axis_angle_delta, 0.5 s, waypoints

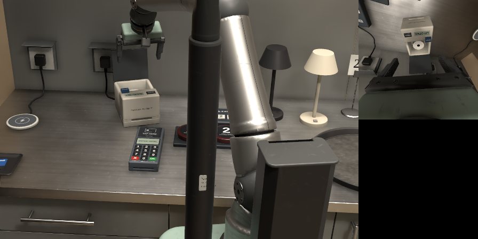R 664 225 230, 44 7 -90, -15 99 0, 110. Base. Camera -839 284 790, 88 -11 -46, -12 -99 1

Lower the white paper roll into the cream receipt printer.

done
